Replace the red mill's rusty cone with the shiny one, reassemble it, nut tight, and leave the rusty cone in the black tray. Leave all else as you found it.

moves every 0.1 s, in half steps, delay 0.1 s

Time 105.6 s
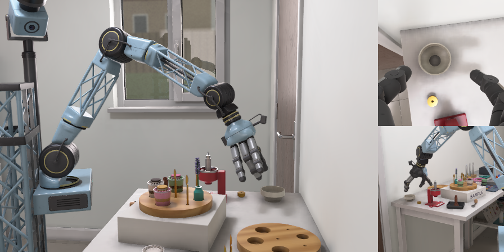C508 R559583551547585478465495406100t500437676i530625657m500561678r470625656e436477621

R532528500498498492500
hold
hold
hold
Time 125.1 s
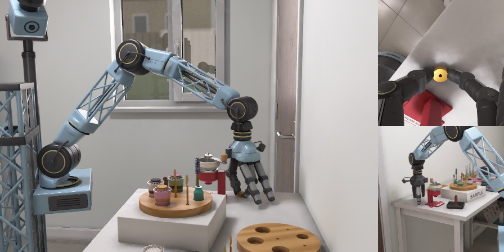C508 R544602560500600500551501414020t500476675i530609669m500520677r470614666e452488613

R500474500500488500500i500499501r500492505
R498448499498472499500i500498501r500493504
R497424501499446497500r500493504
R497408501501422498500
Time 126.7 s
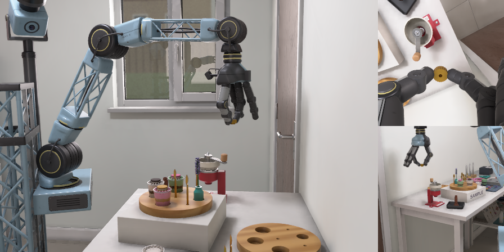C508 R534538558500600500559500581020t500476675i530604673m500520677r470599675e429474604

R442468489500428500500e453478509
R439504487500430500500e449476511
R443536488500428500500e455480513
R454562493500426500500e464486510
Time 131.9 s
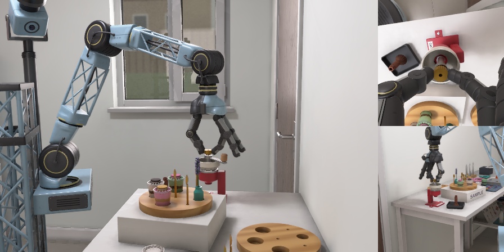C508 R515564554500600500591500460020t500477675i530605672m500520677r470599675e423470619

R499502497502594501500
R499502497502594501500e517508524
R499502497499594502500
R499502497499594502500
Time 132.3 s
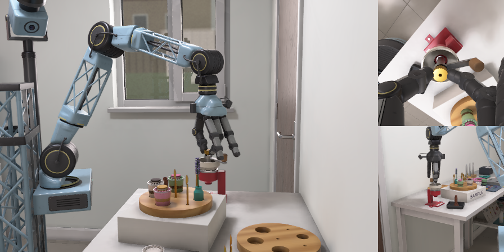C508 R515564554500600501548501412020t500476676i530605672m500519677r470599675e425471622

R499502497500594500500
R499502497502596501500
R501502498502598501500
R501504498499598502500t500511496m500486495e525516534
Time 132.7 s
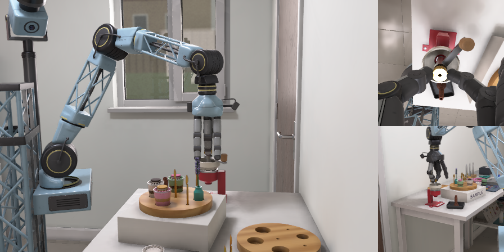C508 R515564554500600501474501404020t500476676i530605672m500519677r470599675e429473629

R500502500499598502500
R501504498499598502500
R501502498500598500500
R501502498500598500500e536526539
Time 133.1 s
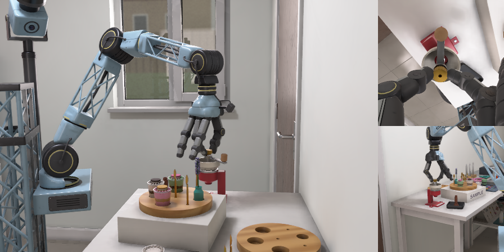C508 R515564554501600500423500436020t500476675i530605672m500519677r470599675e433476634

R502504497502598501500t500508497m500488495
R502504497502586501500t500503499i500501499m500495499
R502502497500566500500t500499500i500501500m500499500
R502502497499538502500i500501500m500499500
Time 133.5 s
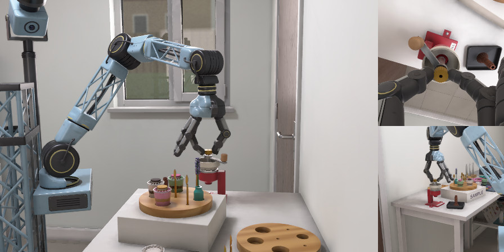C508 R515564554501600500400501494021t500476675i530603673m500521677r470599675e439481641

R501502498499516502500t500498500m500500499
R501502498500504500500t500498500
Rt500497500i500501499m500502499r500502499
Rt500495500i500507495m500506500r500508495
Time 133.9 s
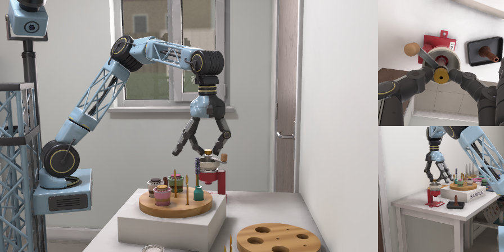C508 R515564554500600500400500506026t500474675i530604673m500523677r470599675e442483643

R502500501500490500500i500512492m500507500r500514491
R499500502500468500500i500511493m500505501r500515490
R497500501500444500500i500515488m500502501r500516489
R498500499500420500500i500510492r500513490
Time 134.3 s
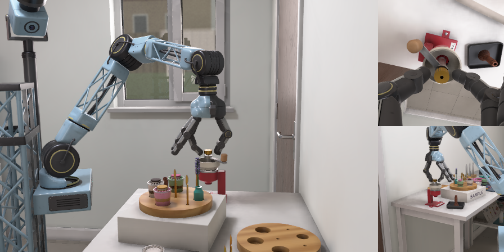C508 R515565554500600500400500491035t500470675i530612667m500529678r470613666e441482642

R500498500498406499500i500509493
R500498500499402497500i500506495
R499498502501404498500t500499501r500504496e473480469
R500500500500404500500i500502498
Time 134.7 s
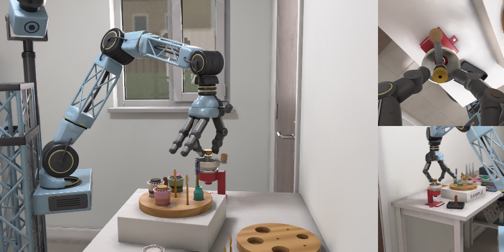C508 R515564554501600500427501432036t500470675i530623659m500529678r470621660e434477635

R502502501498404499500
R498500499499404497500i500503497r500503497
R498498499501404498500
R499500502500406500500
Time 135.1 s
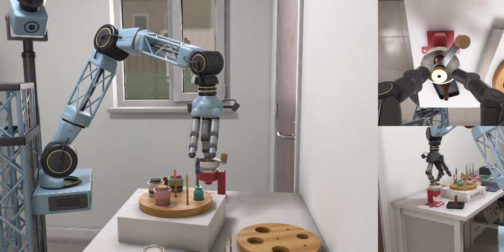C508 R515565554501600500487500401037t500469676i530622659m500529678r470621660e429473629

R500500500498406499500
R500500500498408499500i500504496r500503497
R500500500501408498500
R500500500500408500500
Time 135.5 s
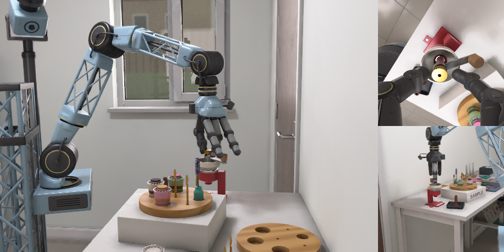C508 R515565554500600500559500419037t500469676i530622659m500529678r470620661e425471622

R500500500500408500500r500503497
R500500500498408499500e492498487
R500500500501408498500r500503497
R499498502501410498500r500503497
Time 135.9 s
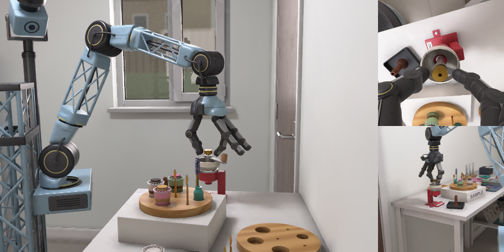C508 R515565554500600500593500464037t500469676i530622659m500529678r470618663e423470619

R500498500500410500500r500503497
R500500500498408499500
R500502500498408499500
R500500500501408498500
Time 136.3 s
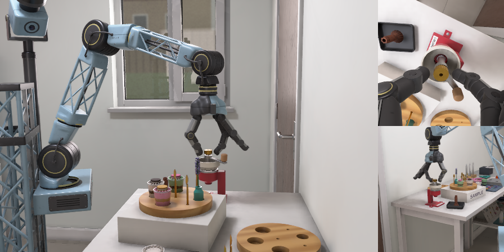C508 R515565554500600500596500529037t500469676i530622659m500529678r470616665e421470616

R500500500501410498500
R498500499500412500500r500506495
R497500501498412499500
R499498502498412499500
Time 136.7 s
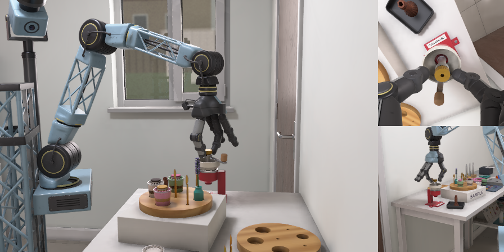C508 R515565554499600500559500581037t500469676i530622659m500529678r470617664e419469613

R500500500500412500500r500505496
R502500501500412500500r500505496
R502502501501412498500r500505496
R498500499501412498500r500504496e496498495
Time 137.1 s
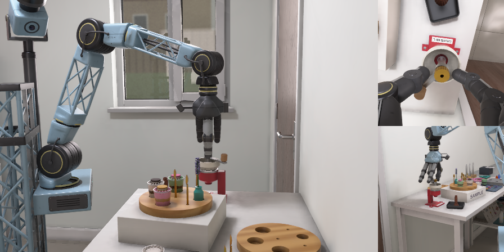C508 R515565554499600500500500600037t500469676i530622659m500529678r470622660e418469610

R499500497498412499500
R502500501498416499500t500504500i500502498m500497500
R499500502500428500500t500507500m500493500
R500500500500448500500t500510500m500490500
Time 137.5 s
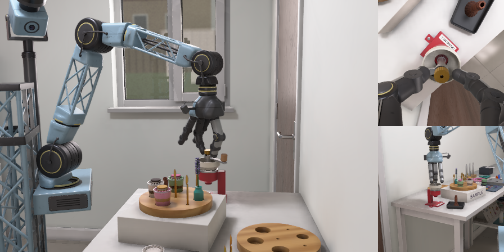C508 R515565554500600499443500582034t500470676i530622660m500528678r470621660e417468609

R500500500500474500500t500506500i500503497m500495500
R500498500t500506500m500499500
Rt500503498i500503497m500494497r500503497
Rt500507497i500499500m500487495r500499500
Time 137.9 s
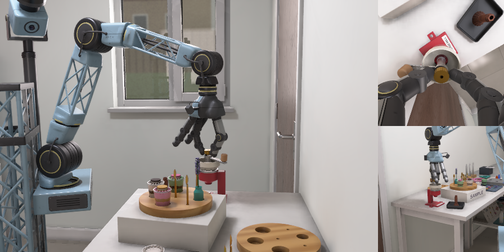C508 R515565554500600499429500571023t500477676i530620661m500523679r470620661e416468608

Rt500511495i500496503m500480492r500496503
Ri500494505r500494505
Ri500495504m500482494r500495504
Ri500496502r500496502
R500496500i500497502r500497502
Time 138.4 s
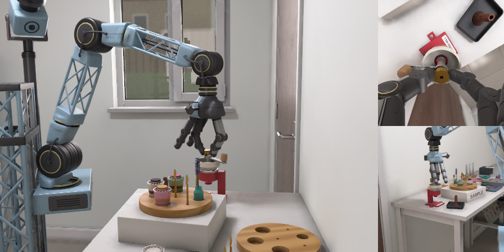C508 R515565554500600500430500571020t500478675i530612668m500522678r470612668e416468608

Ri500498501r500498501
Ri500494504r500494503
hold
Rr500494503
Ri500499501r500493503
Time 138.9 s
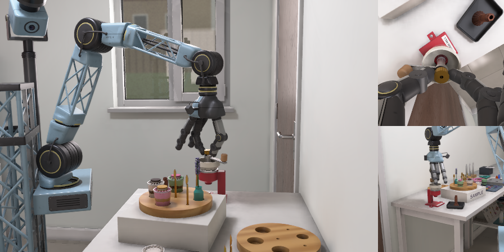C508 R515565554499600500430500571020t500478675i530605672m500522678r470604672e416468608

R500496500500518500500
R500496500500540500500i500502499m500482493r500494503
R500498500500562500500i500503498r500496502
R501498498500578500500
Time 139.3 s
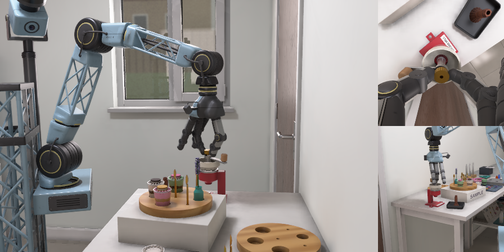C508 R515565554499600500444500583020t500478675i530605672m500522678r470597675e417468608

R501498498500586500500
R501498498500588500500
R501498498500590500500
R501498498499590502500
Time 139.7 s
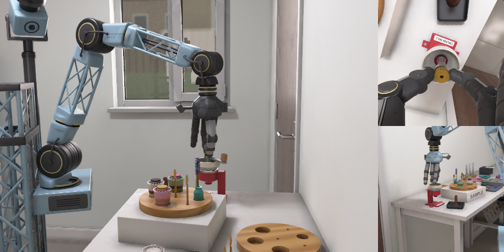C508 R515565554500600500493500600020t500478675i530605672m500522678r470595676e417468610

R501498498499588502500
R501498498500588500500
R501498498500588500500
R501498498502588501500e513504516
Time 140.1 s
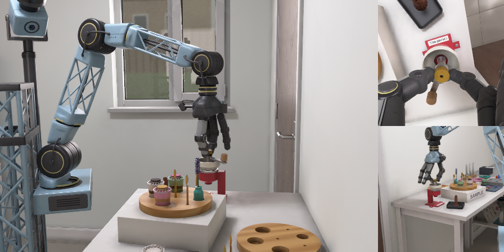C508 R515565554500600500554500584020t500478675i530605672m500522678r470595676e418469612

R501498498502590501500
R501498498499592502500
R499498497499592502500
R501498498500592500500
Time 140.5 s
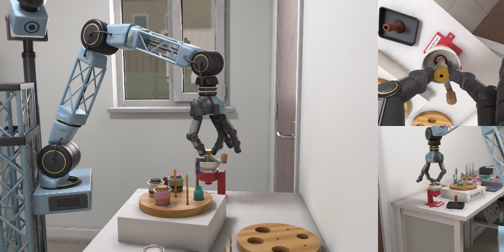C508 R515565554500600500594500535020t500478675i530605672m500521678r470595676e421469615

R499498497502592501500
R499498497502592501500
R499498497501592503500
R499498497499592502500e516506523
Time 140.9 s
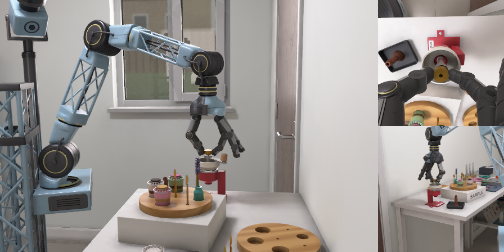C508 R515565554500600501596500470020t500477676i530605672m500520677r470595676e422470618

R501498498499592502500
R499498497500594500500
R499498497500594500500
R499498497500592500500m500485495
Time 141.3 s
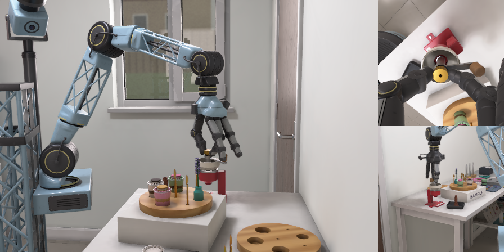C508 R515565554500600500557500418020t500476676i530605672m500520677r470595676e425471622

R499498497502592501500
R501498498502592501500e522512527
R501500498499592502500
R501500498499594502500
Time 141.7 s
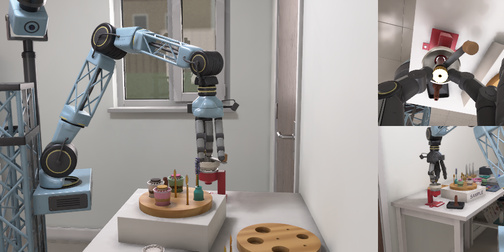C508 R515565554501600501494501400020t500476676i530605672m500519677r470595676e428473627

R501498498500596500500
R502500497502596501500
R502500497502596501500
R502500497502598501500e535526538
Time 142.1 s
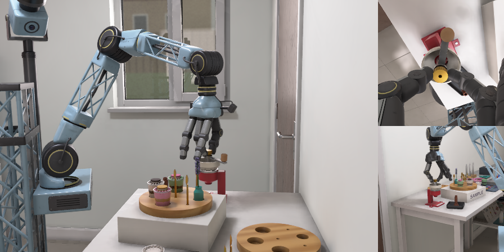C508 R515565554501600500433500426020t500476676i530605672m500520678r470595676e432475633

R501500498500600500500m500486495
R501500498499590502500t500506498i500501499m500493497
R501500496499572502500t500499500i500501500m500499500
R501500496500546500500i500501500m500499500
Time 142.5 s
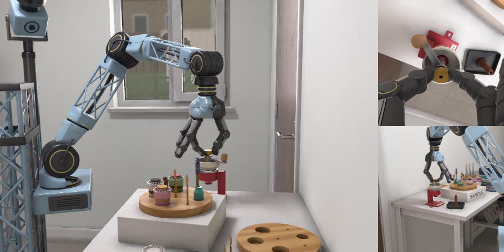C508 R515565554500600500400500491021t500477675i530604673m500521678r470595676e440482642

Rt500498500m500499500
Rt500498500m500499499
Rt500497500m500500499
Rt500494500i500503498m500505499r500504498
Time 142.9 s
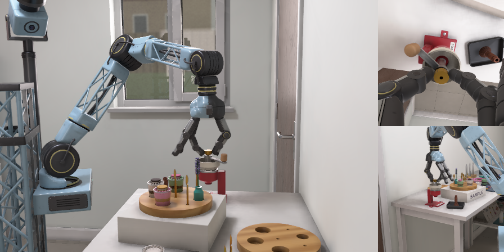C508 R515565554501600500400501505024t500475676i530605672m500523679r470595676e441482643

Ri500511492m500507499r500516492
Ri500510493m500506500r500517491
R499502502i500515489m500503500r500516490
Rr500512491
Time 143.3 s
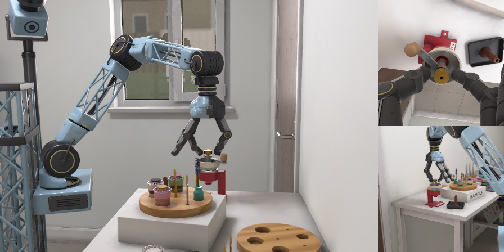C508 R515565554501600499400501505035t500470676i530610669m500528677r470608670e441482643

Ri500507494r500512491
R500500500i500505496r500509493
Ri500505496r500506495
R500500500500496500500i500508493
